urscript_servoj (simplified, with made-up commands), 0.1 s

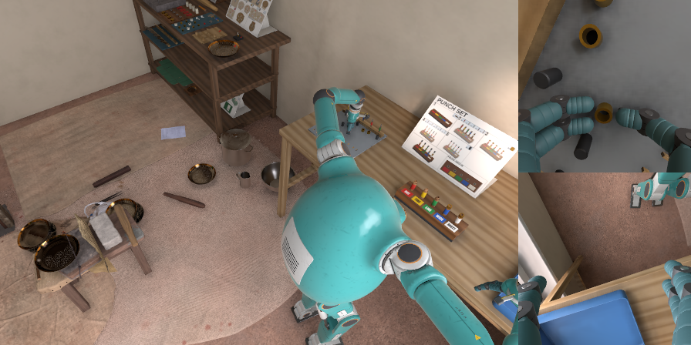R joints 121 121 -97 132 -71 93 125, 277 -403 239, 0 0 -100, 0 100 0, 126, tips 0 -75 146, 12 74 147, -12 74 147. L joints 55 91 -72 65 -75 59 -144, 408 673 11, 7 9 -99, -62 -78 -11, 21, tips 0 20 130, 12 -18 131, -12 -18 130. Torso joints 470. Base. Camera -531 -545 1306, 22 63 -75, 95 -32 0
right: servoj([2.1114, 2.1041, -1.6865, 2.2965, -1.2311, 1.6256, 2.1731])
right: rq_move(0)
right: set_thumb([0.000, -0.075, 0.146])
right: set_index([0.012, 0.074, 0.147])
right: set_middle([-0.012, 0.074, 0.147])
left: servoj([0.9632, 1.5937, -1.2649, 1.1270, -1.3048, 1.0338, -2.5061])
left: rq_move(213)
left: set_thumb([0.000, 0.020, 0.130])
left: set_index([0.012, -0.018, 0.131])
left: set_middle([-0.012, -0.018, 0.130])
set_torso([0.470])
set_base([0.000, 0.000, 0.0000])

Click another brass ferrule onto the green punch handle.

left: servoj([0.9637, 1.5929, -1.2648, 1.1254, -1.3052, 1.0342, -2.5064])
left: rq_move(230)
left: set_thumb([0.000, 0.015, 0.130])
left: set_index([0.012, -0.014, 0.131])
left: set_middle([-0.012, -0.014, 0.130])
